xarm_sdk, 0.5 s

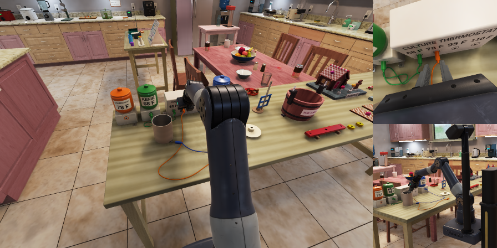R 742 -36 84, 57 7 -82, 13 -99 1, 27. Base. Head -14 40. Camera 24 133 588, 74 -19 -64, -24 -97 0
arm.set_servo_cartesian([741.6, -35.6, 83.5, 179.2, -35.3, 7.9])
arm.set_gripper_position(211)
base.move(0.0, 0.0, 0.0)
head.move(-14.1, 39.8)

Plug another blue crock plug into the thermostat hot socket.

arm.set_servo_cartesian([676.8, -18.0, 79.4, 178.7, -37.1, 28.5])
head.move(-14.3, 39.8)
